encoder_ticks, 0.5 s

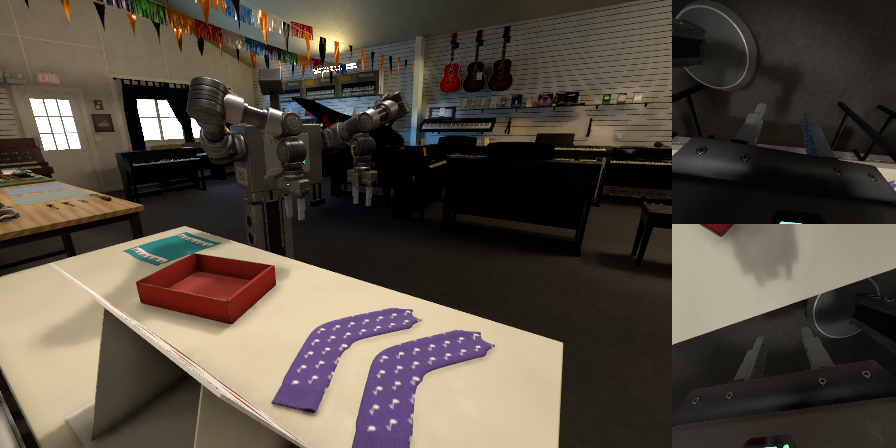R joints 116 23 -111 120 -69 15 84, 452 -157 965, 0 0 -100, -98 -20 0, 49. L joints 115 19 -110 116 -70 16 107, 462 133 966, 0 0 -100, 98 19 0, 50. Torso joints 687. Base. Camera 1350 -658 1254, -76 57 -30, 60 80 -2
3370,2308,783,3415,1263,2223,3006,49,3357,2267,798,3365,1257,2234,3260,50,687,0,0,2048

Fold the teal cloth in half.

3372,2311,784,3417,1262,2224,3011,49,3358,2264,800,3364,1256,2235,3263,50,687,0,0,1937
